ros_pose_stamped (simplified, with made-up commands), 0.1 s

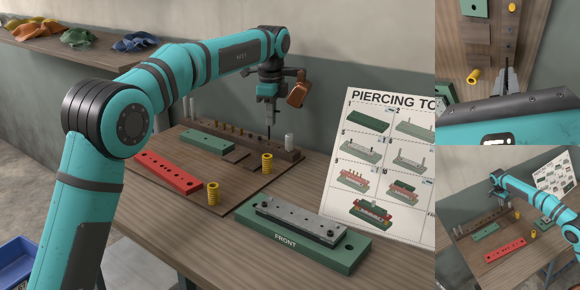R 904 -173 109, 0 0 -100, 100 -2 0, 5. Base. Camera -111 -486 572, 81 39 -45, 40 -91 -6
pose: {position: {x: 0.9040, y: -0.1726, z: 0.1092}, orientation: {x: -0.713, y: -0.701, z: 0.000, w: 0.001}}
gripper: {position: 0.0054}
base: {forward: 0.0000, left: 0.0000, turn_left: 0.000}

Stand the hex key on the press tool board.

pose: {position: {x: 0.9039, y: -0.1724, z: 0.1064}, orientation: {x: -0.713, y: -0.701, z: 0.000, w: 0.001}}
gripper: {position: 0.0000}
base: {forward: 0.0002, left: 0.0000, turn_left: 0.000}
